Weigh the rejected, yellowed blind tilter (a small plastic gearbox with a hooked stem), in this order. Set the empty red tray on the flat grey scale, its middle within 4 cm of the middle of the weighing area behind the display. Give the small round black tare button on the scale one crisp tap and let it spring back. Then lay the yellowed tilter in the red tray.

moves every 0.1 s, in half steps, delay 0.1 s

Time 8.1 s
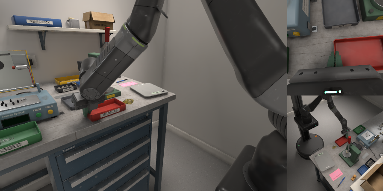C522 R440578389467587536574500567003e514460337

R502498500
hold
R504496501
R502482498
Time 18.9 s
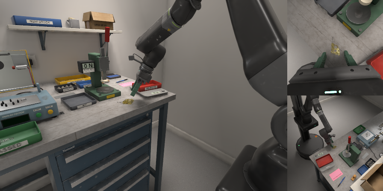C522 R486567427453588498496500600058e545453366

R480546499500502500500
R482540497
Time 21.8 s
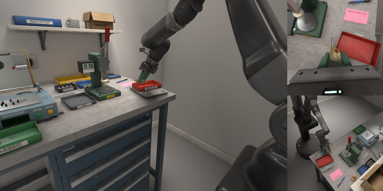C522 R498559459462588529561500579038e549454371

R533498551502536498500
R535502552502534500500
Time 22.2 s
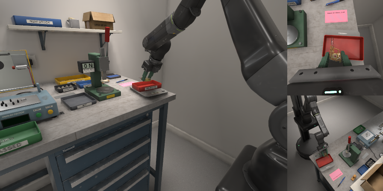C522 R506560471471588538580500560038e549457375

R518514527500508500500
R508508511
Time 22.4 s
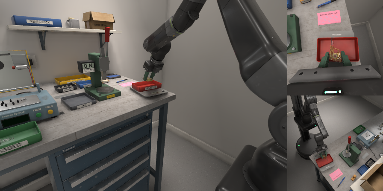C522 R507561474472588538581500558038e549458377

R502502500
hold
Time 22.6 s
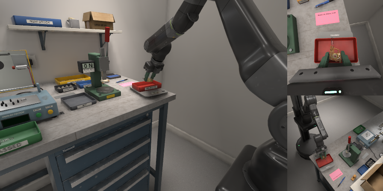C522 R508562475473588538582500558038e549459378

hold
R500514498
R500530498
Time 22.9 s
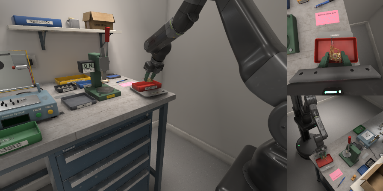C522 R508562475473588539582500558038e549459378

R498540498
R500542498
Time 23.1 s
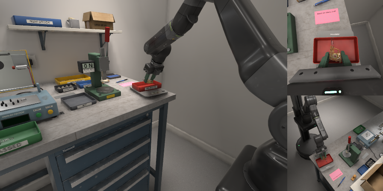C522 R508565475473588539582500558038e548461379

R500532498
R500520498502500500514
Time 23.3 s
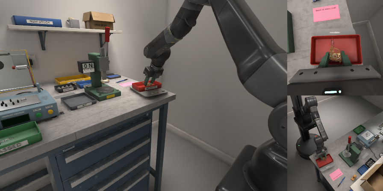C522 R508571475473588538582500558038e547463381

R500510498
hold
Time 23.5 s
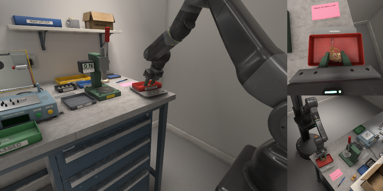C522 R508573475472588539582500558038e546464382

hold
hold
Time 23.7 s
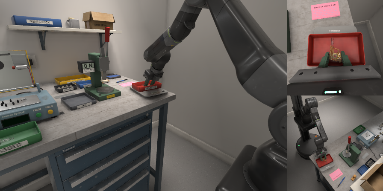C522 R508573475472588539582500558045e546464382

hold
hold
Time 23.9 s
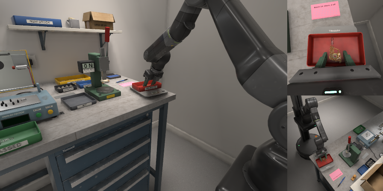C522 R508574475473588539582500558052e546464382

hold
R501484496
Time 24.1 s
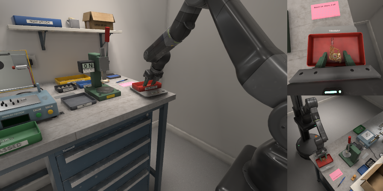C522 R508574475473588539582500558052e546464382

R503468492
R508448485
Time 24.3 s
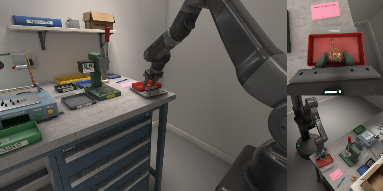C522 R508572475473588539582500558052e546464382

R513434478500500500512
R520426463498502500500
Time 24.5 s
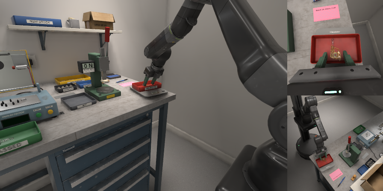C522 R509567474472588539582500558052e548461379

R526428447498504498539
R532440434498504498500
